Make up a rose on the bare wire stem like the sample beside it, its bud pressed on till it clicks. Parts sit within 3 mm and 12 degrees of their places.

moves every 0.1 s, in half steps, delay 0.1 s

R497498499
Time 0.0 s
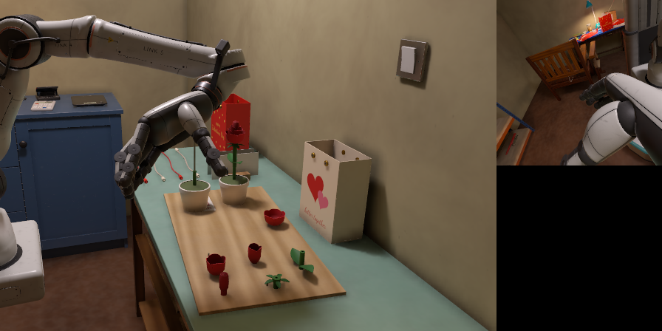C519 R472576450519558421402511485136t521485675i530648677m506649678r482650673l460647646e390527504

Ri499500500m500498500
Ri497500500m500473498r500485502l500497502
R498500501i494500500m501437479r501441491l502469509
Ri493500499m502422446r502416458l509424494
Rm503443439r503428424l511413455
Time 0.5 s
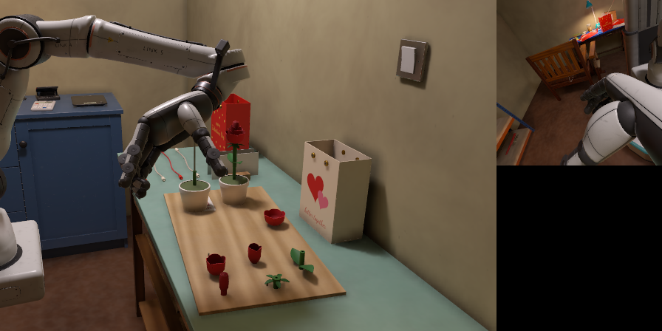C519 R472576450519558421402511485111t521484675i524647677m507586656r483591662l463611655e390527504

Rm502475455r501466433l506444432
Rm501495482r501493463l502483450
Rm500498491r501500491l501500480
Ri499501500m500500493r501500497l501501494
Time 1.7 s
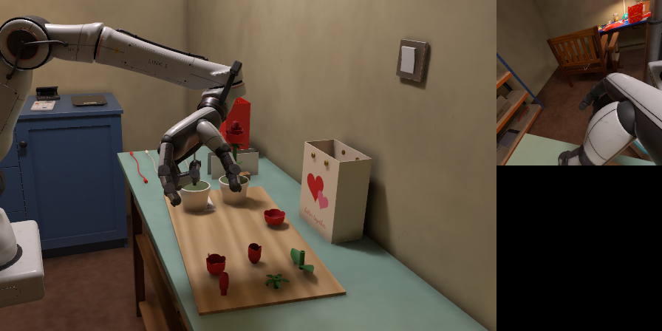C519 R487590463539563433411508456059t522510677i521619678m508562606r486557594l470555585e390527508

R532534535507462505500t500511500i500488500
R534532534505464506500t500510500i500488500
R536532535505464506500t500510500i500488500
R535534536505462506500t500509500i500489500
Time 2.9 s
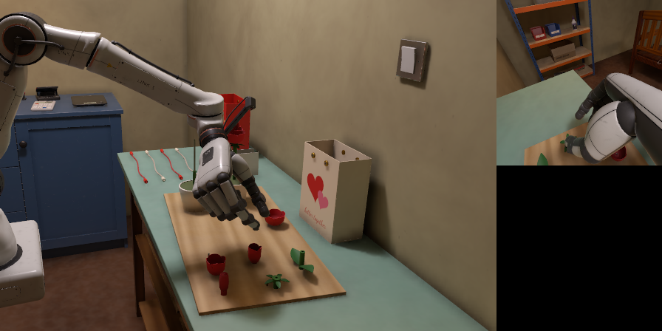C519 R513614488562576481469502405015t522540675i523590677m509562604r486557593l470556584e387526511

R535530532499464507500t499496501i499507501m500500501r500500501l500500501
R537530532499464507500m500500501
R533528528500468504500
R525522523500474504500
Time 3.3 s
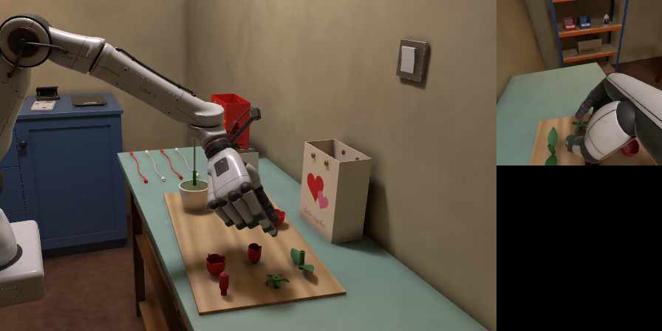C519 R521622496561579496494500400022t521536676i522597678m509562605r486557594l470556584e389527511

R514512513499484503500
hold
hold
R497496499
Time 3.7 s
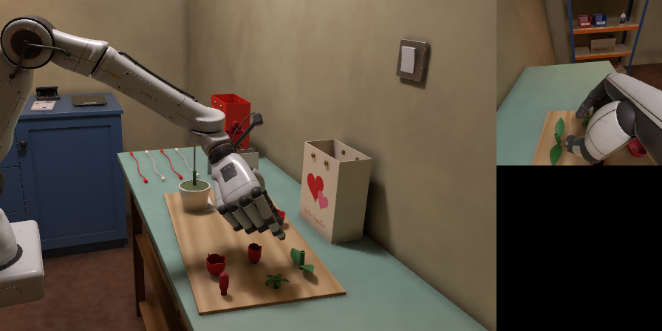C519 R523624498560580500501500400022t521536676i522597678m509562606r486557594l470556584e390527511

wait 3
R497496499
hold
hold
R499502498
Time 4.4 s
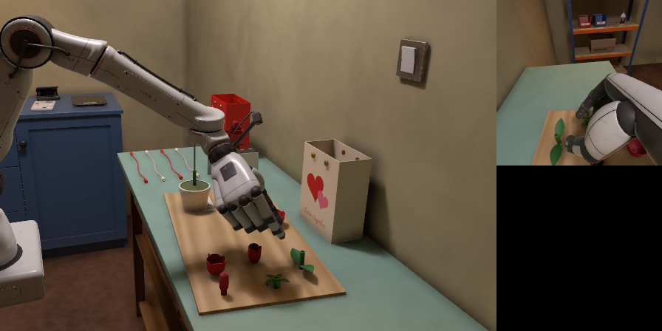C519 R523623498560580500501500400022t521536676i522597678m509562606r486557594l470556584e390527511

R509520500500498500500t500505500i499496500
R522542502
R536556504
R542556503500500500500t500504500i500495500
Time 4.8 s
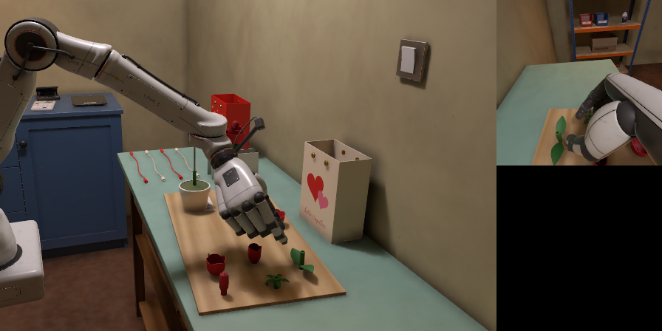C519 R526630498560580501502500400016t522540676i521594678m509562605r486557594l470556584e397531512

R539544502
R534528500t499503500i500495500
R525516500t500503500i501495500
R518512500t500503500i501495500
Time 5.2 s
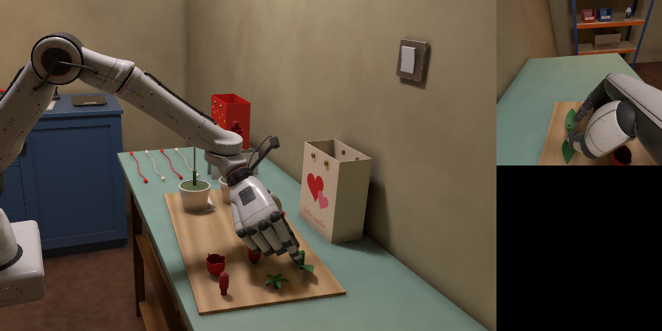C519 R535639498559581501501500400011t521543676i522590678m509562605r486557594l470556584e405537514

R509506500t500503500i501495500m499500500
Rt500503500i501495500
Rt500503500i500495500m500501500
Rt500504500i500495500m501500500
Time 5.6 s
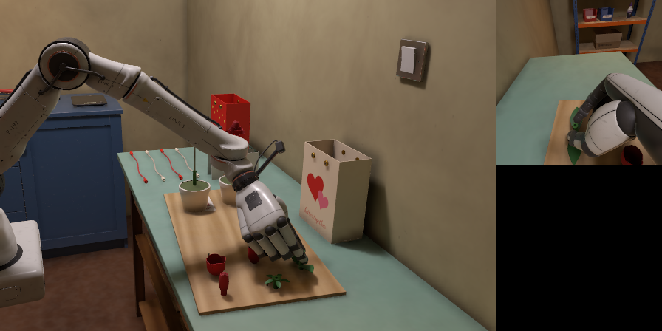C519 R537641498559580501502500400004t521547676i523583678m508562605r486557594l470556584e407538514

R498498501i500495500
Rt499504500i500495500
Rt500501500i500497499
Rt501506498i501494497m500500498r500500498l501500498
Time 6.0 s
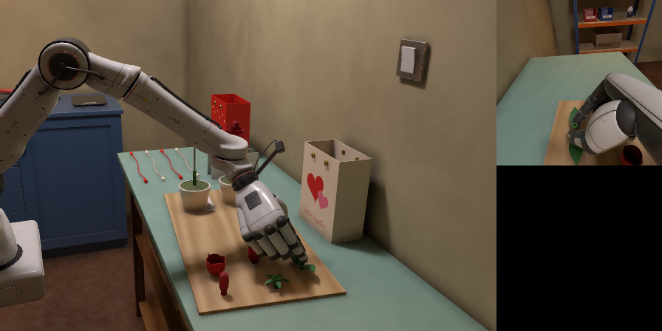C519 R537640498559580501502500400000t521550677i523579679m509562605r486557594l470556584e407538514

R497496499t502511497i502490496m500499495r500500496l501501496
R497480499t502512496i502489496r500500496
R497460499m500500495r500500496l501501496
R495442503500498500500i501488496m500500495r500500496l501501497
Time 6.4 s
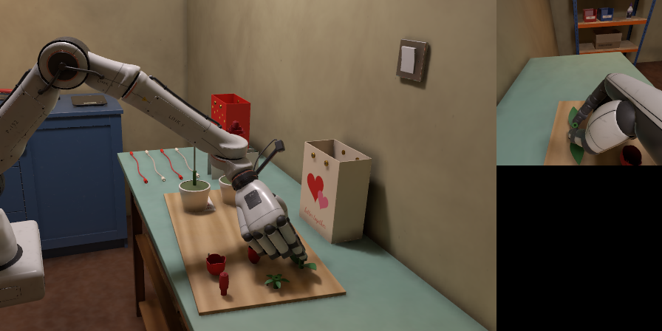C519 R537638498560580501501500400000t521551676i523578678m509561601r486557590l470557581e405537513

R489432508500496500500t501511497i502488496r500500496l501501497
R474420520500494500500m500500496r500501496l500501497
R460418532500492500500i502489496m500500496r500501496l500501497
R448424543500490500500
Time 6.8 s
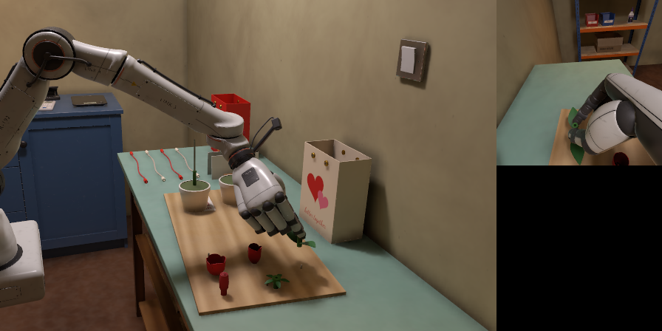C519 R533622502560580503505500400000t521551676i523578678m509561596r486558585l470558577e394530512

R441434551500488500500m500500496r499501496l500501497
R435444557501488502500
R430450561501488502500m500501497l500501497
R430456561500488500500m500502498r500502498
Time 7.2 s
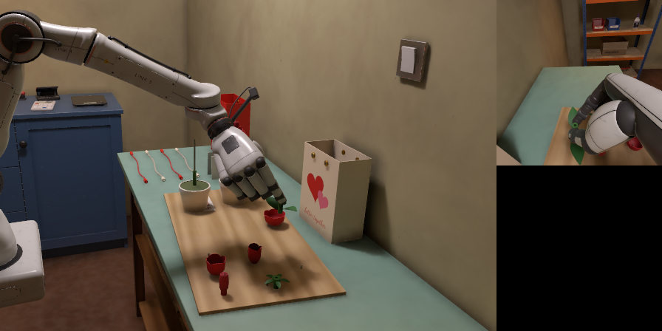C519 R520608514559580508514500401000t521551676i523578678m509562591r486559581l469559573e379523511

R429460562500486500500
R429464562501486502500
R427464563501486502500
R425466564501486502500
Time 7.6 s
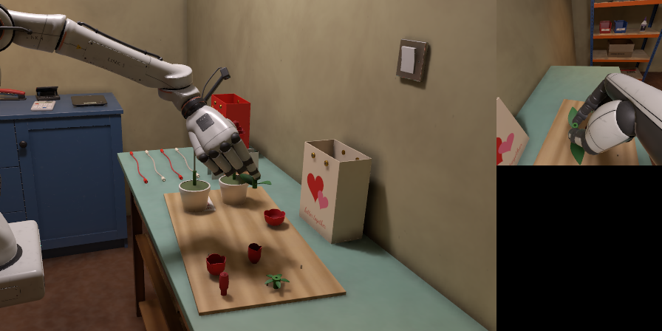C519 R505599529559580513523499403000t521551676i523578678m509564590r486560580l469559572e364519509

R426468566501486502500
R428470565501486502500
R430472564501486502500
R430470564501486502500
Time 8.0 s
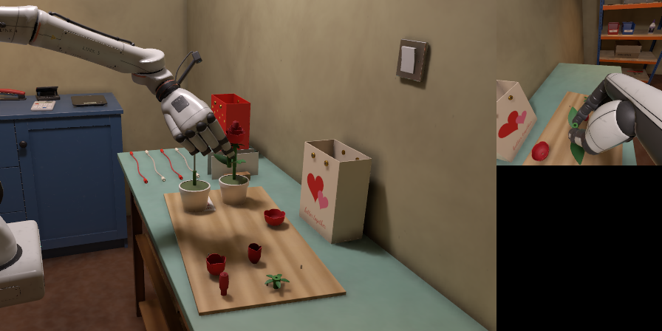C519 R489592544557580519533499405000t521551676i523578678m509564590r486560580l469559572e354518504

R428470565501486502500t503512497m500500499r499501499
R429468562501486502500
R432466560501486502500
R445470549501488502500
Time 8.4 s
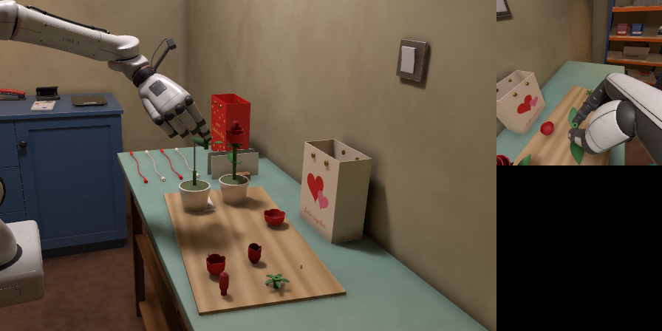C519 R473585559555580524542499409000t522551676i523578678m509564589r485561579l469560572e348518498

R460476537501492502500
R481488519
R496496505501496502500
R502500499
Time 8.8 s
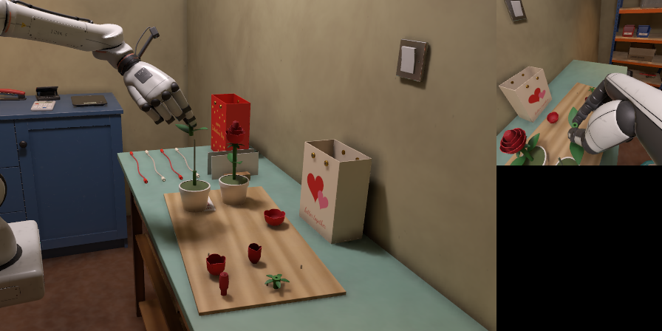C519 R466581566554580527546499411000t522551676i523578678m509564589r485561579l469560572e347518497

hold
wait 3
R501500497
hold
hold
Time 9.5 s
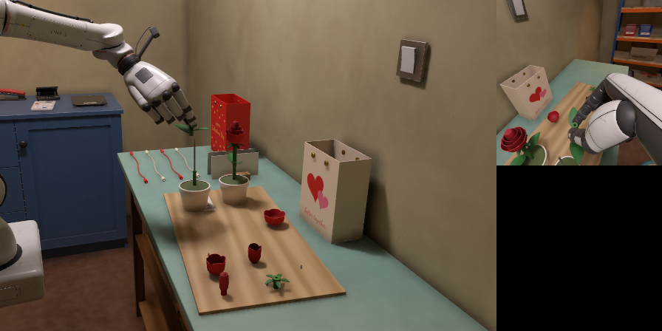C519 R466581566553580527547499412000t522551676i523578678m509564589r485561579l469560572e347518497

hold
R500500522501500502500
R501502545
R502506551
R504508546501498502500
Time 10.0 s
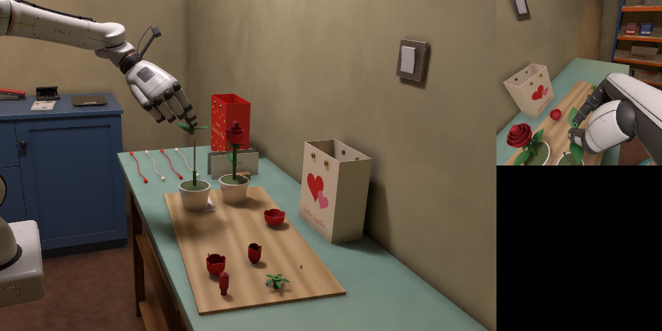C519 R466582572552581528547500412000t522551676i523578678m509564589r485561579l469560572e351518502

R503512532
R500516518
R499518507500500500500
R500516500
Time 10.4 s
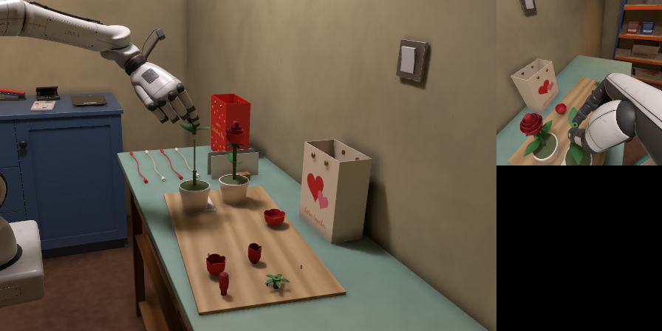C519 R467585579551581528547500412000t522551676i523578678m509564589r485561579l469560572e354518506

R501516497
R500518496
R499524498
R499530498
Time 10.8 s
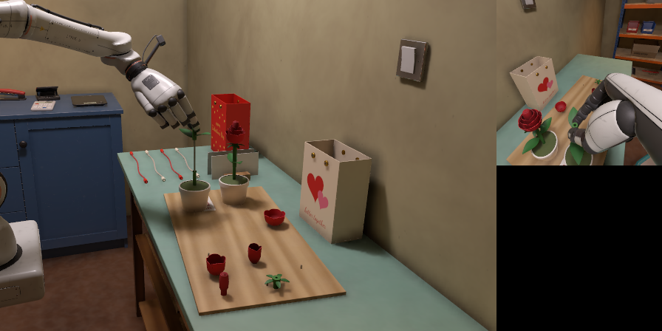C519 R467589579552581528547500412000t522551676i523578678m509564589r485561579l469560572e355518506

R499546498
R499560498
R499566498
R500562496
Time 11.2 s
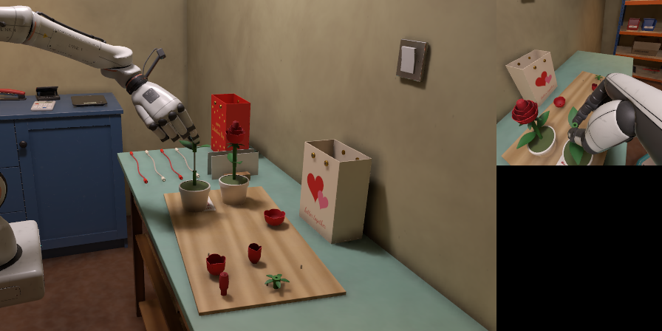C519 R467601579552581528547500412000t522551676i523578678m509564589r485561579l469560572e357518509

R500550496
R499534498
R498518496
hold
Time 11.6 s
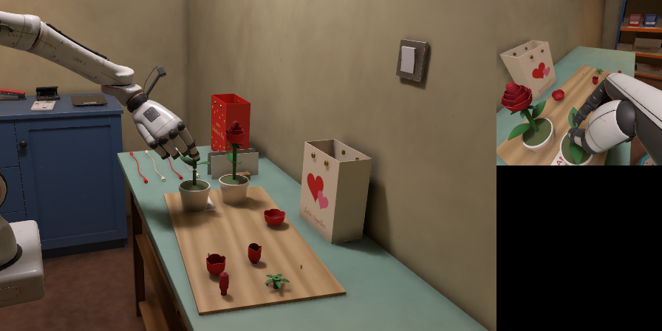C519 R467611579552581528547500412000t522551677i523578678m509564589r485561579l469560572e359519512

hold
hold
Rt501512496i501490497
hold
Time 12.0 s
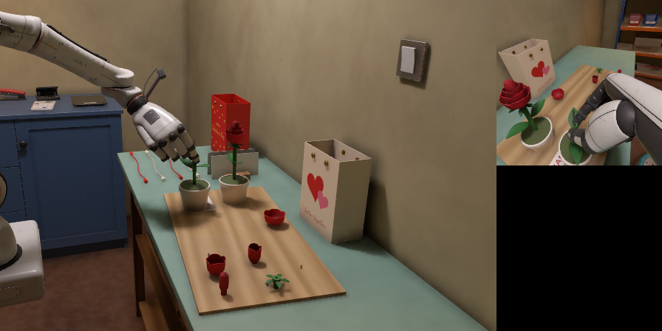C519 R467611578551581528547500412000t522551677i523578678m509564589r485561579l469560572e359519512

hold
hold
hold
hold
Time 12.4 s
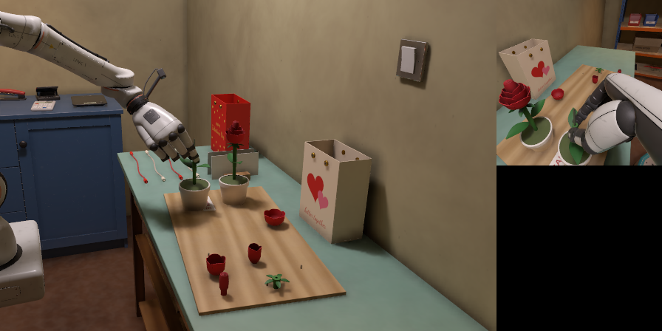C519 R467611578551581528547500412000t522551676i523578678m509564589r485561579l469560572e359519512

hold
hold
hold
hold
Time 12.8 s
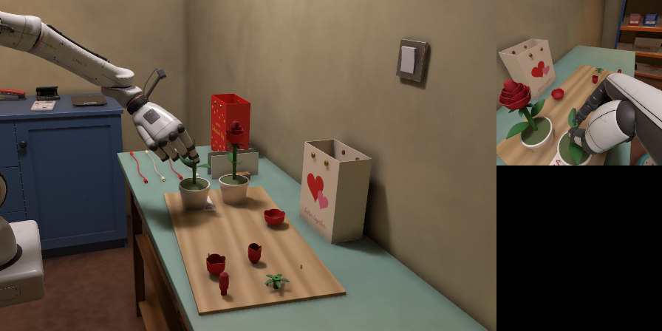C519 R467611578551581528547500412000t522551676i523579678m509564589r485561579l469560572e359519512

hold
hold
hold
hold
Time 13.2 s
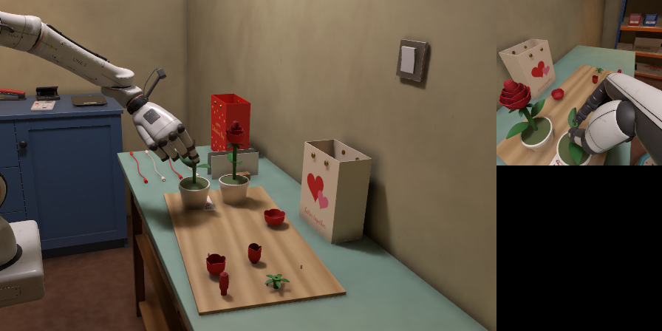C519 R467611578551581528547500412000t522551676i523579678m509564589r485561579l469560572e359519512

hold
hold
hold
hold
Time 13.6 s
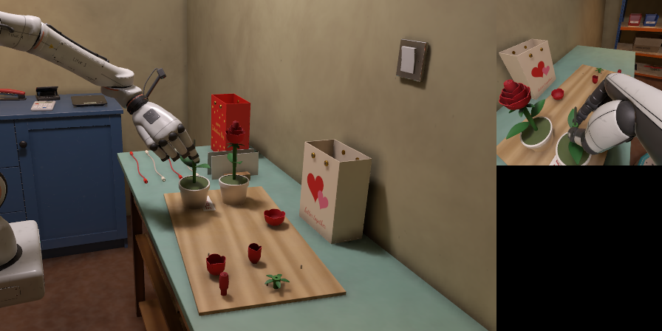C519 R467611578551581528547500412000t523552676i523579678m509564589r485561579l469560572e359519512

hold
hold
Rt499511497i502488496
hold
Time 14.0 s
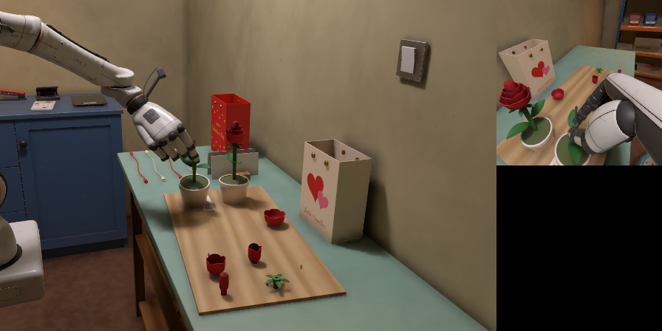C519 R467611578551581528547501412000t523552676i523579678m509564589r485561579l469560572e359519512

hold
hold
hold
hold
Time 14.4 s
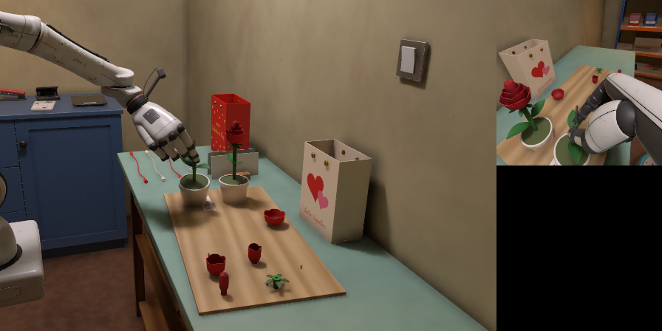C519 R467611578551581528547501412000t523552676i523579678m509564589r485561579l469560572e358519511

hold
hold
hold
hold
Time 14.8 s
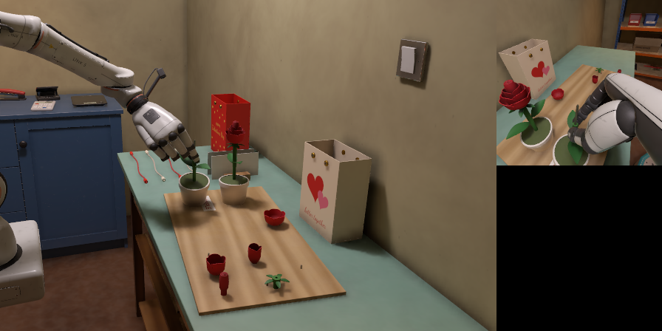C519 R467611578551581528547501412000t523552676i523579678m509564589r485561579l469560572e358519511

R498502513
R493502526
R493502531
R496502527
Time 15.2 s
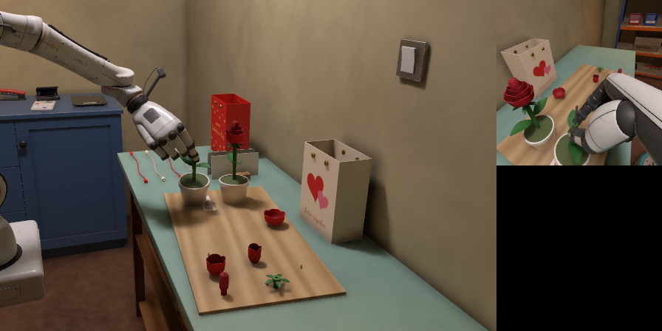C519 R466611582552581528547501412000t522552676i523579678m509564589r485561579l469560572e360519514

R498504522
R498504517
R496502513
R498502510
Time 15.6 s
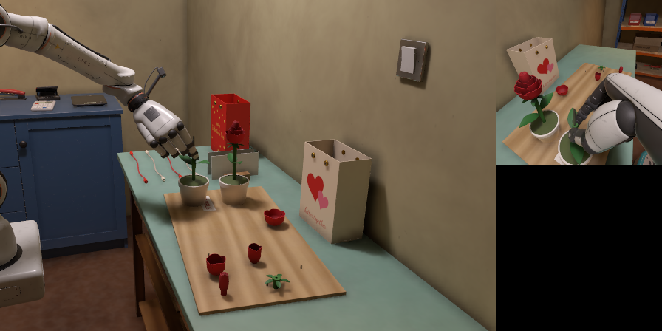C519 R466611587552581528547500412000t521551676i523578678m509564589r485561579l469560572e361520518

R500502504
hold
hold
Rt500506498i501494498
Rt501500500i500499500l500500501
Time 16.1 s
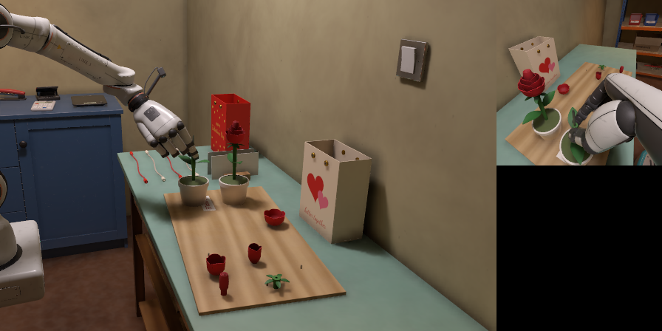C519 R465612588552581528547500412000t521550677i523579678m509564589r485561579l469560572e362520518

Rt500499500i500501500l500500501
Rt500499500i500502500l501500500
Rt500498500i500502500l501500500
Rt500497500i500503500
Rt500492500i499510500m500499506r500498505l501497503
R499498498t500495500i498509500l500498504
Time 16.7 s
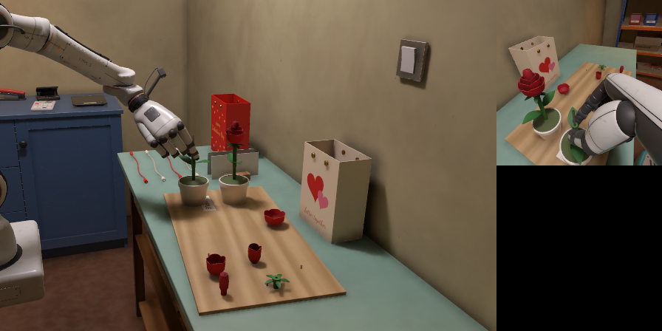C519 R466612588551581528547500412004t521547677i523581678m509564589r485561579l469560572e362520518

Rt500498500m499499511r501497510l501497508
Ri499502500r500500506l501499504
Rm499501506r500500505l502497505
Rm500500503r500500503l501499504
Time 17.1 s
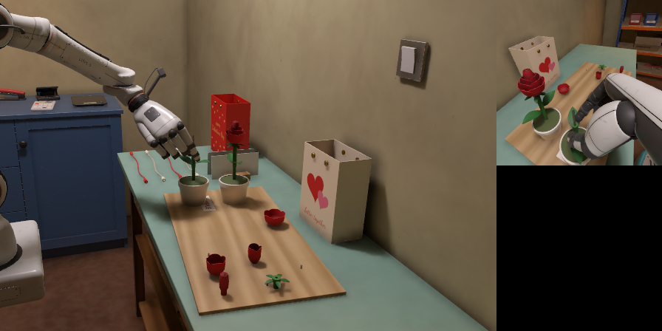C519 R465612588551581528547500412011t521544677i522590678m509562600r486558589l469556579e362520518

Rm500500503r500500503
Rm500500503r500500503
Ri500499500m499500503r500499502l501501502
R492486493t500495500i500505500
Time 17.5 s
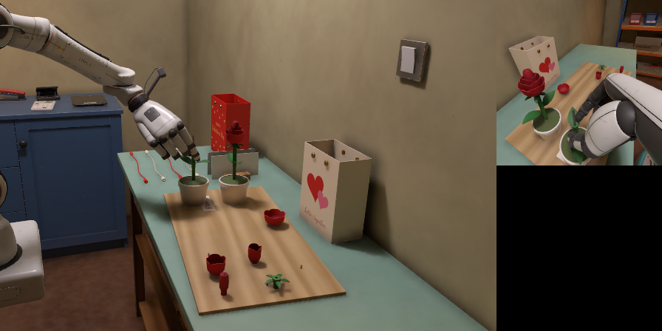C519 R465612588551581528547500412011t521544677i522590678m509562604r486558593l470555583e362520518

R479466486t500489500i500510500r500499501
R470448473t500489500i500511500
R468438456499502503500i500508500
R481446433497506504500
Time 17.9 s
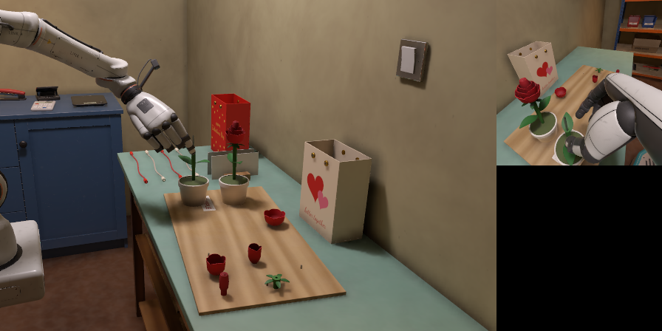C519 R460602583551581527547500412027t521533677i522600678m508562605r486557594l470556584e356518509

R503468415497510506500
R523490407497514506500
R536506405497514506500
R542518408496514509500
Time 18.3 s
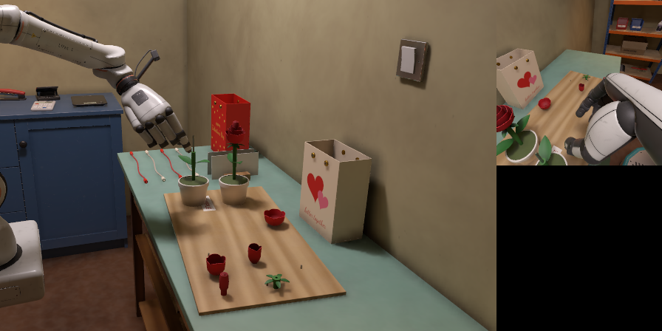C519 R463599563549584522539501408028t521532677i522601678m508562605r486557594l470556584e351518501

R546522411496516509500
R547526412495518507500
R549530413495516507500
R551532417495516507500
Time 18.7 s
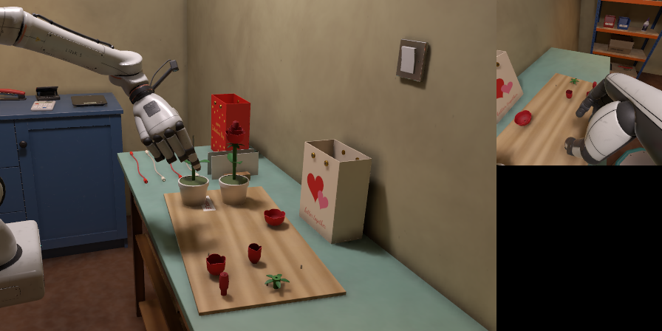C519 R472605544545588515529501404028t521532677i522601678m508562605r486557594l470556584e353518503

R553532416495518507500i499500500m501500500
R554534418496518509500
R554536418496516509500
R554536418497516506500
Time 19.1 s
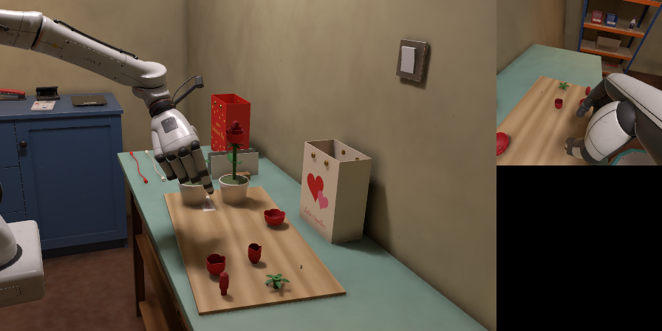C519 R483612525540592508517501401028t521532677i522601678m509562605r486557594l470556584e361519507

R552536419497516508500
R553536420497516508500
R555536419497518508500
R554536418497518508500
